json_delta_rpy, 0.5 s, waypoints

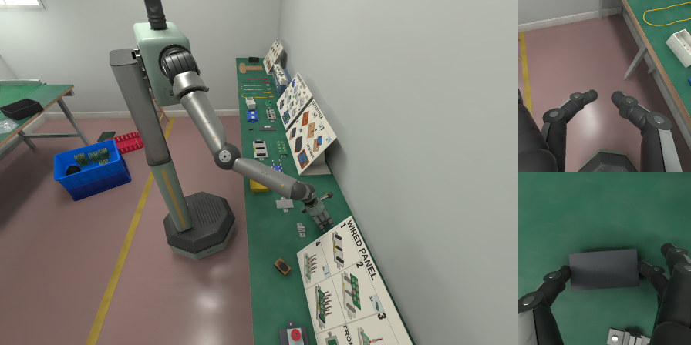R 496 -688 30, 49 -4 -87, -8 -100 0, 84, tips 0 -53 145, 23 77 145, 0 49 147, -23 77 145. L 298 494 185, 47 53 -70, 75 -66 -1, 17, tips 0 18 145, 23 -103 129, 0 -17 147, -23 -103 129. Base. Camera -45 -1087 879, 34 63 -70, 90 -44 3

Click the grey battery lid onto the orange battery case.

{"right": {"position": {"x": 0.1, "y": 0.4, "z": -9.0}, "rotation": {"roll": 0.0, "pitch": 0.2, "yaw": 0.2}, "grip": 0.55, "thumb": {"thumb_x": 0.0, "thumb_y": 29.0, "thumb_z": -2.0}, "index": {"index_x": 0.0, "index_y": 0.1, "index_z": -0.1}, "middle": {"middle_x": 0.0, "middle_y": -42.0, "middle_z": -9.0}, "ring": {"ring_x": 0.0, "ring_y": 1.0, "ring_z": -1.0}}, "left": {"position": {"x": 0.3, "y": -0.2, "z": 0.0}, "rotation": {"roll": 0.0, "pitch": -0.1, "yaw": 0.0}, "thumb": {"thumb_x": 0.0, "thumb_y": -0.7, "thumb_z": 0.0}, "index": {"index_x": 0.0, "index_y": 0.1, "index_z": 0.0}, "middle": {"middle_x": 0.0, "middle_y": -0.4, "middle_z": 0.0}, "ring": {"ring_x": 0.0, "ring_y": 0.4, "ring_z": 0.4}}, "base": {"forward": -0.3, "left": 0.6, "turn_left": 0.1}}
